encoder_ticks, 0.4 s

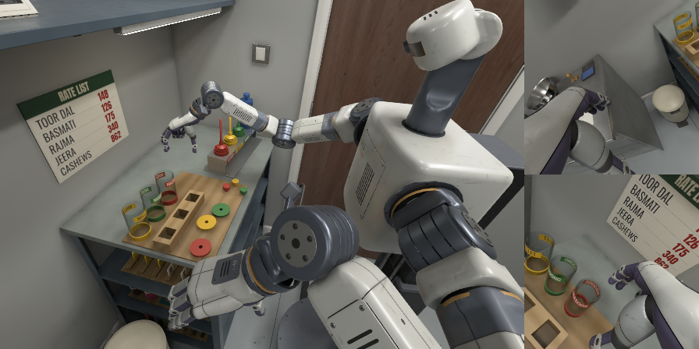R joints 49 33 -24 89 45 -82 15, 670 -260 1084, 4 12 -99, 99 15 6, 80, tips 15 -1 124, 24 94 126, 6 94 126, -10 40 66, -21 39 59. L joints 121 88 -97 140 -100 82 -127, 400 310 1185, 0 0 -100, -100 0 0, 96, tips 15 12 123, 21 -106 124, 4 -106 125, -13 -107 122, -28 -104 102. Torso joints 779. Base. Camera 350 499 1589, 2 -79 -61, -99 -9 7
2611,2428,1780,3062,2555,1111,2223,80,15,-1,124,24,94,126,6,94,126,-10,40,66,-21,39,59,3426,3046,942,3636,908,2979,599,96,15,12,123,21,-106,124,4,-106,125,-13,-107,122,-28,-104,102,779,0,0,2048

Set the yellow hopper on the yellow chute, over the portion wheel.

2687,2296,1686,2922,2517,1160,2148,80,15,-1,124,24,95,126,6,94,126,-10,40,65,-21,39,60,3426,3047,942,3635,908,2978,598,96,15,12,123,21,-106,124,4,-106,125,-13,-107,122,-28,-104,102,779,0,0,2048
